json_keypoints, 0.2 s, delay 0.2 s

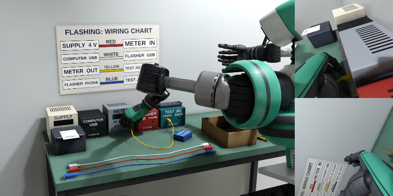R 502 6 377, 61 79 11, 75 -53 -39, 96, tips 15 -12 123, 21 106 124, 4 106 125, -13 107 122, -28 104 102. L 662 360 34, 39 7 -92, 9 -99 -3, 1, tips 14 -36 106, 18 -57 110, 7 -45 62, -10 -43 56, -22 -42 51. Base. Camera -684 803 527, 90 -36 -25, -37 -93 0
{"right": {"points": [429.1, -88.6, 364.2, 458.4, 36.5, 399.8, 545.8, -25.0, 354.8], "thumb": [14.9, -12.0, 123.1], "index": [21.1, 105.6, 124.2], "middle": [3.9, 106.3, 125.3], "ring": [-12.6, 106.7, 121.6], "little": [-28.1, 104.4, 102.2]}, "left": {"points": [615.9, 351.4, 143.8, 663.5, 349.3, 33.1, 661.5, 370.0, 33.9], "thumb": [14.2, -35.5, 106.5], "index": [18.0, -57.5, 110.0], "middle": [6.6, -45.3, 62.1], "ring": [-10.0, -42.8, 55.6], "little": [-22.0, -42.1, 50.6]}, "base": [0.0, 0.0, 0.000]}

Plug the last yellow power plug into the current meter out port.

{"right": {"points": [429.5, -89.1, 363.9, 458.8, 35.9, 399.5, 546.3, -25.6, 354.5]}, "left": {"points": [616.5, 350.9, 144.5, 664.2, 346.3, 33.8, 661.9, 371.8, 34.7], "thumb": [14.1, -31.6, 106.4], "index": [17.9, -61.4, 109.8], "middle": [6.6, -45.1, 61.4], "ring": [-10.3, -42.2, 55.6], "little": [-21.5, -41.9, 50.6]}, "base": [0.1, -0.1, 0.000]}
